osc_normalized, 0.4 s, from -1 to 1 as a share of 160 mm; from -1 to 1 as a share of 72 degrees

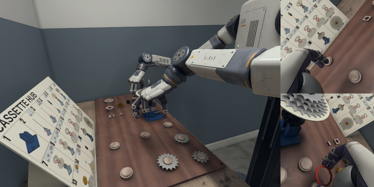R 617 -126 908, 1 1 -100, 47 88 2, 38, tips 14 19 125, 24 71 126, 7 72 126, -10 41 62, -22 40 56. L 520 216 952, 5 1 -100, -100 -7 -5, 85, tips 15 3 124, 23 -98 125, 6 -97 125, -10 -40 66, -22 -39 60. Base. Camera 488 693 1210, 13 -93 -34, -99 -13 -5

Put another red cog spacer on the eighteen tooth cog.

[-0.155, 0.281, 0.478, 0.003, 0.003, -0.094, 0.51, 0.000, 0.000, 0.000, 0.000, 0.000, 0.000, 0.000, 0.000, 0.000, 0.000, 0.000, 0.000, 0.000, 0.000, 0.000, -0.142, 0.263, -0.178, -0.002, 0.007, 0.226, -0.78, 0.000, 0.000, 0.000, 0.000, 0.000, 0.000, 0.000, 0.000, 0.000, 0.000, 0.000, 0.000, 0.000, 0.000, 0.000, 0.000, 0.000, 0.000]
